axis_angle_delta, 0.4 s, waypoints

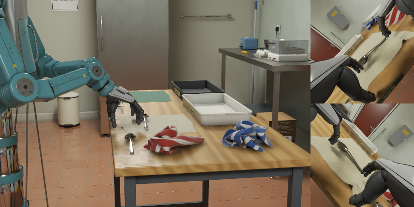R 467 -94 34, 9 1 -100, 99 14 9, 72, tips 15 3 124, 21 90 125, 4 90 125. L 460 91 24, 9 -1 -100, -99 15 -9, 74, tips 15 -2 124, 21 -92 125, 4 -92 125. Base. Camera 369 -1654 437, 13 97 -21, 99 -13 -1

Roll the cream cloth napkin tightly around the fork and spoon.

right position: -0.9 0.0 -0.3; rotation: 0.01 -1.00 -0.01 2.2; gripper: 7.2; thumb: 0.0 0.0 0.0; index: 0.0 0.0 0.0; middle: 0.0 0.1 0.0
left position: -0.7 0.1 0.2; rotation: -0.16 -0.99 -0.01 1.8; gripper: 7.5; thumb: 0.0 0.0 0.0; index: 0.0 0.1 0.0; middle: 0.0 0.0 0.0
base: 0.0 0.0 0.0
